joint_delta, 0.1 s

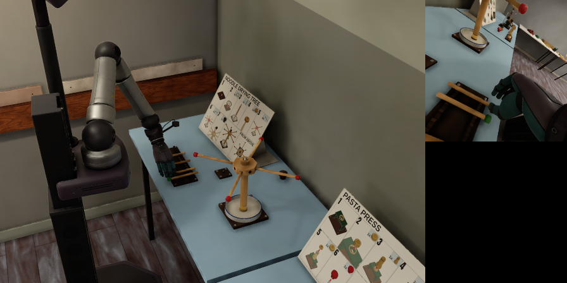R joints -72 57 -26 115 -16 39 154, 343 145 828, 14 -6 -99, 9 -99 7, 18, tips 15 31 124, 21 63 125, 4 64 125, -12 64 121, -28 66 109. Torso joints 740. Base. Camera 14 -1545 2115, 24 80 -55, 96 -30 0

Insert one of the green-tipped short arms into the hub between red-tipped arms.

R505508506498496492507501t500500500i500500500m500500500r500500500l500500500 B500500500
